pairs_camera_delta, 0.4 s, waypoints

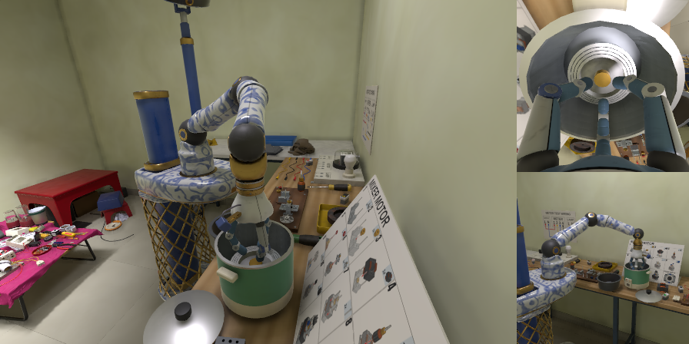R -8 179 534, 5 94 33, -43 -28 86, 35, tips 0 -26 146, 23 12 145, -22 14 145. Base. Camera 467, -5 -94 -33

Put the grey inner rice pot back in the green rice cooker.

position x=-15 y=-67 z=+16 rotation rx=-0.4 ry=-16.4 rz=-5.8 grip=+8 thumb thumb_x=+0 thumb_y=-4 thumb_z=+1 index index_x=+2 index_y=+2 index_z=+1 middle middle_x=-4 middle_y=+1 middle_z=+1 | base forward=+0 left=+0 turn_left=+0.0
